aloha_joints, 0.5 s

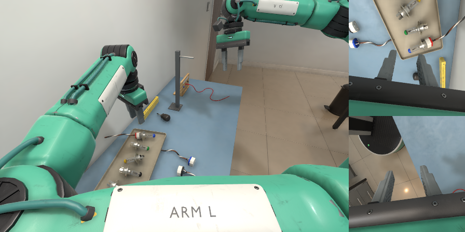R joints 107 5 -93 66 -57 102 -54, 583 65 1108, -32 4 -95, 84 48 -26, 46. L joints 99 73 -93 100 96 -90 -38, 562 462 1003, 7 -8 -99, 91 41 3, 36. Torso joints 594. Camera 102 514 1353, 73 -30 -62, -39 -92 -1
[1.732, 1.270, -1.615, 1.740, 1.677, -1.571, -0.670, 0.33, 1.864, 0.079, -1.620, 1.156, -0.988, 1.772, -0.937, 0.42, 0.594]

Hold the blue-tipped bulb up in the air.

[1.640, 1.208, -1.637, 1.660, 1.669, -1.451, -1.084, 0.33, 1.829, 0.063, -1.642, 1.111, -0.909, 1.708, -0.602, 0.42, 0.594]
